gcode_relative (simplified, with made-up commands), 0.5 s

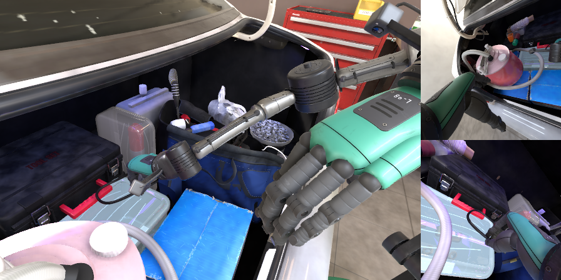R 657 -441 663, 9 -17 -98, 54 -82 20, 0, tips 14 40 125, 20 55 127, 4 51 126, -13 49 122, -27 49 109. L 492 -71 968, 0 0 -100, -100 0 0, 96, tips 15 12 123, 21 -106 124, 4 -106 125, -13 -107 122, -28 -104 102. Camera 677 70 1165, -31 -77 -55, -95 31 10

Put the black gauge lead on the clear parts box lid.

T1 G91 G1 X-9.1 Y8.0 Z-39.5 A2.1 B1.9 C-0.9 S0.0
